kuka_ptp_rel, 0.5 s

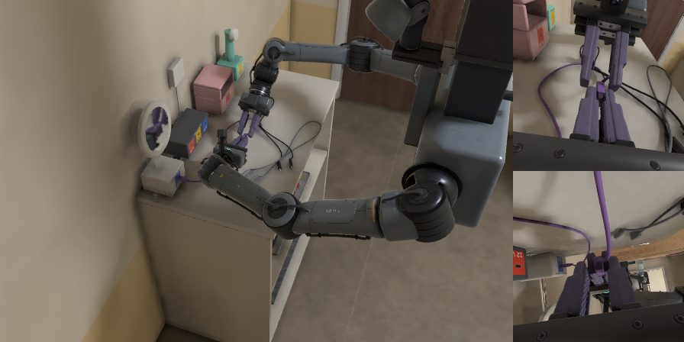R joints 66 36 -61 57 -72 31 20, 614 -158 77, 4 85 -52, -100 4 0, 25. L joints 65 6 -70 41 -47 40 -150, 614 -126 65, -4 -96 -26, -100 4 0, 8. Torso joints 466. Base. Camera 103 1122 1345, 24 -65 -73, -94 -34 -1

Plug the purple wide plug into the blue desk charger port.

R: PTP_REL {A1 -0.20, A2 -0.83, A3 -0.66, A4 -2.32, A5 0.38, A6 1.86, A7 -1.52}
R: GRIP(28.1)
L: PTP_REL {A1 -0.59, A2 -2.53, A3 6.15, A4 -5.10, A5 -7.30, A6 -2.51, A7 19.90}
L: GRIP(0.2)
